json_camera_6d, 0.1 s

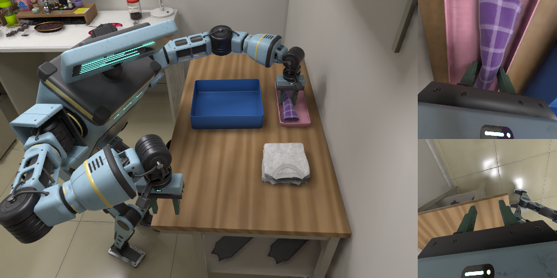R -116 190 900, 6 75 66, -99 -2 11, 50. L 339 -161 1429, 5 74 67, -100 -2 9, 44. Base. Camera 874, -5 -74 -67
{"right": {"position": [-0.116, 0.190, 0.900], "rotation": [-0.093, 0.663, -0.743, -0.994, -0.019, 0.108], "gripper": 0.050}, "left": {"position": [0.339, -0.161, 1.429], "rotation": [-0.079, 0.667, -0.741, -0.996, -0.019, 0.089], "gripper": 0.044}, "base": [0.000, 0.000, 0.000]}

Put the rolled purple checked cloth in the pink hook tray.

{"right": {"position": [-0.116, 0.190, 0.901], "rotation": [-0.093, 0.663, -0.743, -0.994, -0.019, 0.108], "gripper": 0.050}, "left": {"position": [0.335, -0.182, 1.408], "rotation": [-0.079, 0.667, -0.741, -0.996, -0.018, 0.090], "gripper": 0.075}, "base": [0.000, 0.000, 0.000]}
